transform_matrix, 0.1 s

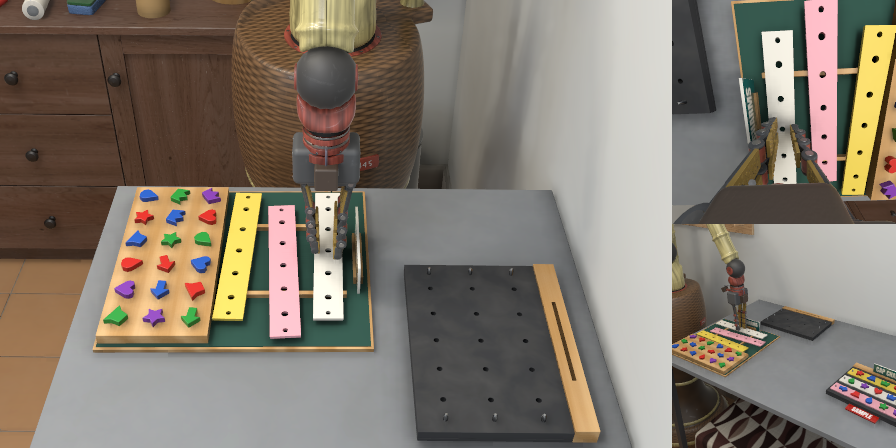R 488 -180 40, 0 0 -100, -35 -94 0, 20. Base. Camera 1393 -511 871, -72 28 -64, 35 94 1
matrix: 0.938 -0.348 -0.001 0.488 -0.348 -0.938 0.001 -0.180 -0.001 -0.001 -1.000 0.040; gripper: 0.020
base: 0.000 0.000 0.000

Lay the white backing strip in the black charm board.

matrix: 0.938 -0.347 0.000 0.489 -0.347 -0.938 -0.002 -0.180 0.001 0.001 -1.000 0.045; gripper: 0.046
